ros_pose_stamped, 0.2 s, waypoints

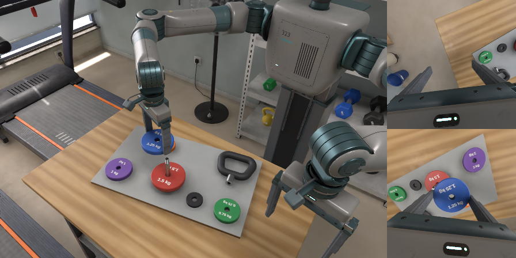R 670 -160 1018, -1 0 -100, -16 -99 0, 110. L 687 356 1117, 0 0 -100, 0 -100 0, 128. Base. Camera 1069 415 1698, -52 -52 -67, -72 70 1
right_pose: {position: {x: 0.6702, y: -0.1595, z: 1.0177}, orientation: {x: 0.997, y: -0.080, z: -0.004, w: 0.000}}
right_gripper: {position: 0.1099}
left_pose: {position: {x: 0.6872, y: 0.3558, z: 1.1170}, orientation: {x: -1.000, y: -0.001, z: 0.001, w: 0.001}}
left_gripper: {position: 0.1280}
base: {forward: 0.0000, left: 0.0000, turn_left: 0.000}

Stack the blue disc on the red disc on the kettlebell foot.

right_pose: {position: {x: 0.6831, y: -0.1032, z: 1.0176}, orientation: {x: 0.997, y: -0.079, z: -0.001, w: -0.002}}
right_gripper: {position: 0.0996}
left_pose: {position: {x: 0.6871, y: 0.3560, z: 1.1173}, orientation: {x: -1.000, y: -0.001, z: 0.001, w: 0.000}}
base: {forward: 0.0000, left: 0.0001, turn_left: 0.000}
